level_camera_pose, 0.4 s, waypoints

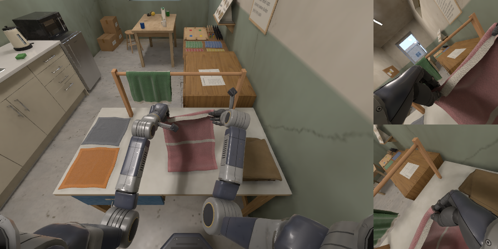R 125 511 529, -65 51 57, 76 43 48, 0, tips 15 42 124, 22 53 126, 3 49 126, -12 47 122, -28 49 109. L -103 532 528, 8 88 46, -15 47 -87, 0, tips 14 -37 124, 22 -50 126, 3 -51 126, -12 -47 121, -28 -49 109. Base. Head 0 48. Camera 1645, 0 75 67, 100 0 0
R531628382435551557576543548000t500500500i500500500m500500500r500500500l500500500 L474633382508588546485547413000t500500500i500500500m500500500r500500500l500500500 B500500500 E500500

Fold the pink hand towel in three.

R531627382436551557576543548000t507543473i496474486m503486491 Lt508458476i495526486m502513493l500499500
